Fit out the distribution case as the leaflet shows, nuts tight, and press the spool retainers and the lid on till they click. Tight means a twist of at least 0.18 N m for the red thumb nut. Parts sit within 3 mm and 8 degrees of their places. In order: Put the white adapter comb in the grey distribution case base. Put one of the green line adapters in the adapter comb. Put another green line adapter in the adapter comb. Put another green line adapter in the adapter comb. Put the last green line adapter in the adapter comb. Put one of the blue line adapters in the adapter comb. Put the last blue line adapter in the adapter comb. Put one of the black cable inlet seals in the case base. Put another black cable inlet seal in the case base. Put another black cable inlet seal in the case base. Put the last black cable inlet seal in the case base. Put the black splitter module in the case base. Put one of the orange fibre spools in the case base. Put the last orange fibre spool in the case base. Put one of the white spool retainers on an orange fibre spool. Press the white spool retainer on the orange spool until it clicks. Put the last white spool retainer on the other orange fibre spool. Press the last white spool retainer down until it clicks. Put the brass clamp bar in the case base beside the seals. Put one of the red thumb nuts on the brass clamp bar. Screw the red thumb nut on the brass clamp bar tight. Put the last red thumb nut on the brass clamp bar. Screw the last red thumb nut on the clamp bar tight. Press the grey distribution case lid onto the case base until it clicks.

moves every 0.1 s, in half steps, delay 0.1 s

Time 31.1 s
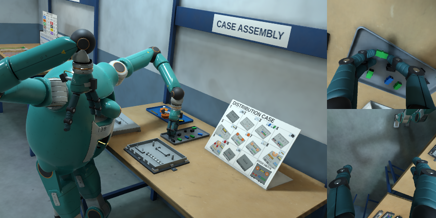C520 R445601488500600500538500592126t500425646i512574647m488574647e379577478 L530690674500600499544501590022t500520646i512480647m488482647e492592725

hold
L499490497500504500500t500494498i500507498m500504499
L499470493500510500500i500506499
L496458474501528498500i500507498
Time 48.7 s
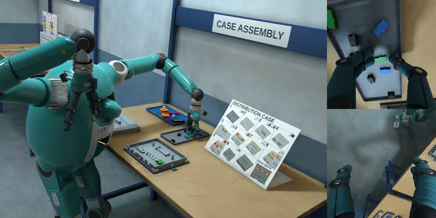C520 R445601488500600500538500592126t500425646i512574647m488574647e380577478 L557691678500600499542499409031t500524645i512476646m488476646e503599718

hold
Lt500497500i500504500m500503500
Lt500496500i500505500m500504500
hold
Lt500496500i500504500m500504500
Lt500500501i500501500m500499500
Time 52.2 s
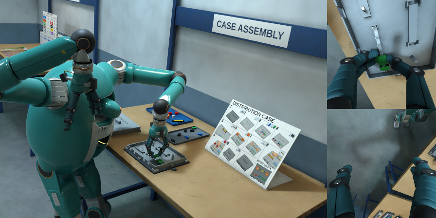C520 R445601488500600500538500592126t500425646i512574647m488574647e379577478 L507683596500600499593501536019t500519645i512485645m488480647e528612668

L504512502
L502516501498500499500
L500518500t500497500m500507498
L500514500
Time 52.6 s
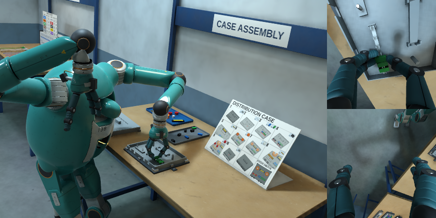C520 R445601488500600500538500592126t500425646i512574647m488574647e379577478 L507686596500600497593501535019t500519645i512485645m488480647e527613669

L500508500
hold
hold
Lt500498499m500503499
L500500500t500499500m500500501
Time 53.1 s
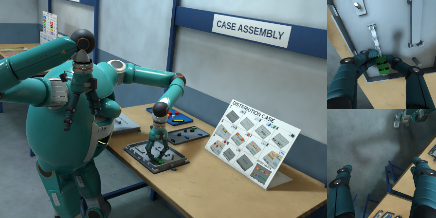C520 R445601488500600500538500592126t500425646i512574647m488574647e379577478 L507687596500600497593501535019t500519645i512485645m488480647e527614669

Lt500502500i500498500m500498500
L500498500t500503500i500497500m500497500
L500496500t500504500i500495500m500496499
L502492501
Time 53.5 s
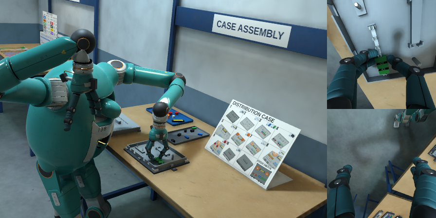C520 R445601488500600500538500592126t500425646i512574647m488574647e379577478 L507687596500600497593501536023t500521645i512484645m488478647e527614669

L503476508t500503500i500496501m500499500
L509462519i500496501
L528462556499500502500
L545472591500498504500i500497501
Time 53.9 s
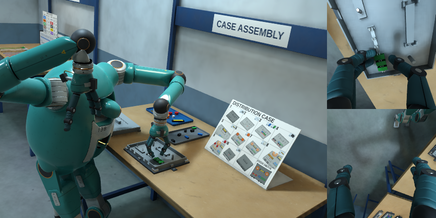C520 R445601487500600500538500592126t500425646i512574647m488574647e379577478 L509681600500600497594501535030t500524645i512479646m488476647e526609677

L554482613500498504500e461460620
L558488619500498504500e449458618
L557490620e441462607
L558492619501498503500e437466595
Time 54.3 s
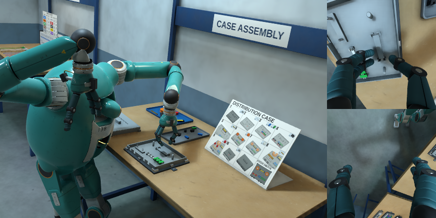C520 R445600488500600500538500592126t500425646i512574647m488574647e379577478 L521677624497600496593504537031t500525645i512477646m488476647e516601702

L558496619500498504500e437468580
L559498621500498504500
L560498619501498503500
L560500619501498503500
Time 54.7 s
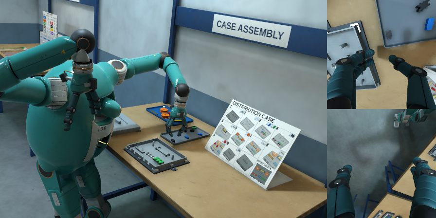C520 R445601488500600500538500592126t500425646i512574647m488574647e379577478 L534676650494600496592507538031t500525645i512477646m488476647e503594717

L559502617501498503500
L558502619501498503500
L557504620500498504500
L557506620
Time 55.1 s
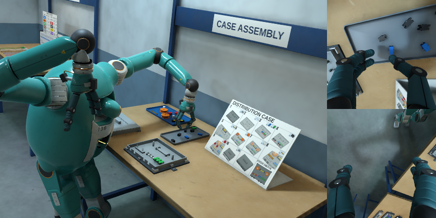C520 R445601488500600500538500592126t500425646i512574647m488574647e379577478 L545676672492600496591509540031t500525645i512477646m488476647e497592722

L558510614501500503500
L553514604501500503500
L538518579
L524518550
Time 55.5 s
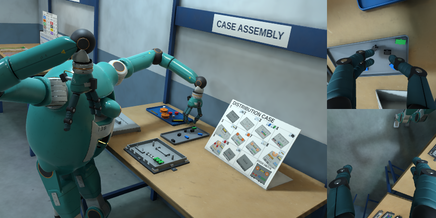C520 R445601488500600500538500592126t500425646i512574647m488574647e379577478 L557679697489599495591512541031t500525645i512477646m488476647e497594723

L512512523
Le506498496
L500500500500498500500
hold
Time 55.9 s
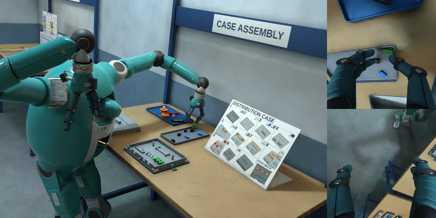C520 R445601488500600500538500592126t500425646i512574647m488574647e379577478 L561681704489599495591512541031t500525645i512477646m488476647e498596722

hold
L500492496500490500500t500496500i500504500m500504500
L499486491500476500500t500496499i500503499m500503499
L498484484500456500500t500487496i500510497m500510497
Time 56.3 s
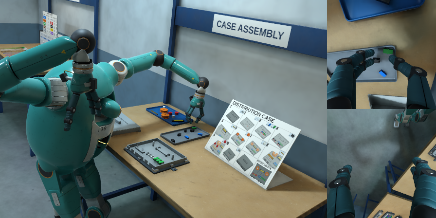C520 R445600488500600500538500592126t500425646i512574647m488574647e379577478 L561680703489599494588512546028t500523645i512478646m488478647e498595722

L499486478500438500500t500497499i500502499m500503499
L498490473500426500500t500489496i500508498m500509498
L498496473500420500500t500504502i500498502m500498502
L497498472500418500500t500497500i500502500m500502500
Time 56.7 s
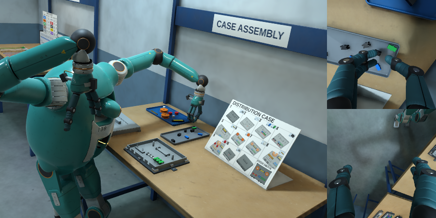C520 R445601488500600500538500592126t500425646i512574647m488574647e379577478 L560677699492599491563512577015t500516643i512483645m488483645e497594723

L497502472500420500500t500507503i500496502m500496502
L498504473500424500500m500497501
L498508475498428499500
L499510482498446499500
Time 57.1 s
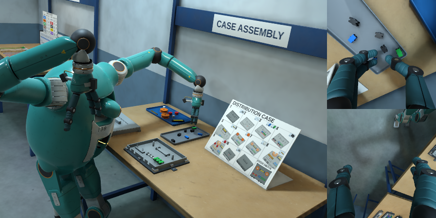C520 R445601488500600500538500592126t500425646i512574647m488574647e379577478 L560678692499599488502512599020t500519645i512482646m488482646e495592724

L498512488500466500500
L499510493500482500500
hold
hold
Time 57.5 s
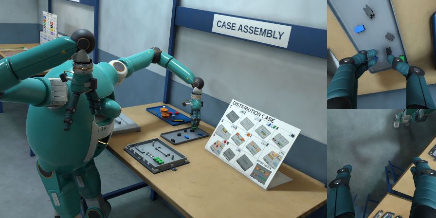C520 R445601488500600500538500592126t500425646i512574647m488574647e379577478 L560680690502599488480512597022t500520645i512481647m488481647e495593724

hold
L499506502
L501514503500502500500
L501524503
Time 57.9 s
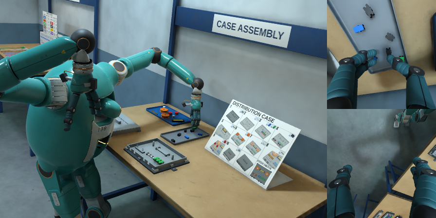C520 R445601488500600500538500592126t500425646i512574647m488574647e379577478 L560681690502599488480512597022t500520645i512481647m488481647e495593724

L499530502500502500500
L500528500
L500520500
L504510495
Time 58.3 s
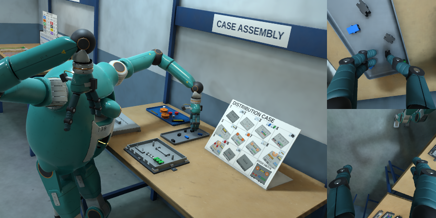C520 R445601488500600500538500592126t500425646i512574647m488574647e379577478 L560687690502599488481512597022t500520645i512481647m488481647e496595723

L504504491e507498494
L506504485e510498491
L510504482
L509504484
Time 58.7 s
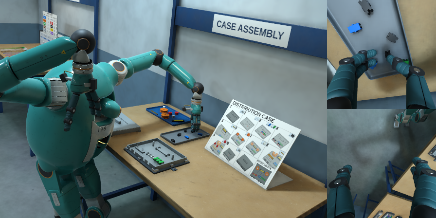C520 R445600488500600500538500592126t500425646i512574647m488574647e379577478 L561687688502599489481512598021t500520645i512481647m488481647e498595722

L506502487t500501501
L502490494500506500500
L503476503500516500500
L504474521502540501500
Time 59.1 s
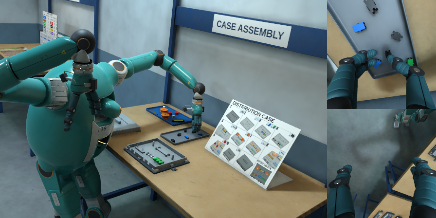C520 R445601488500600500538500592126t500425646i512574647m488574647e379577478 L562685687501599489487511598023t500521646i512481647m488481647e499595721

L504484537506564501500
L505494544509578499500
L505496544510580498500
L504500545510580498500
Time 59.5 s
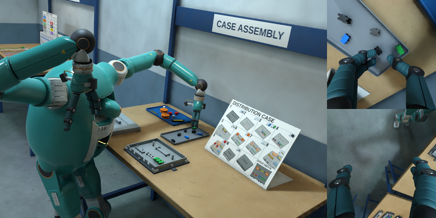C520 R445601488500600500538500592126t500425646i512574647m488574647e379577478 L563682695498600493532507595023t500521646i512481647m488481647e499595721

L503502545509576495500
L503504534506562496500
L503504523503544497500
L502504512503524499500
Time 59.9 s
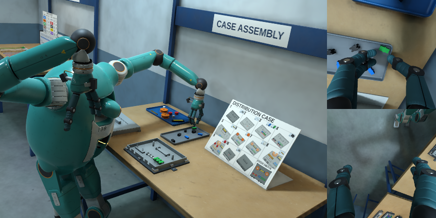C520 R445601488500600500538500592126t500425646i512574647m488574647e379577478 L564683704499600500576501565023t500521646i512481647m488481647e497595722

hold
hold
hold
L496504498497498503500t500504500i500495500m500495500
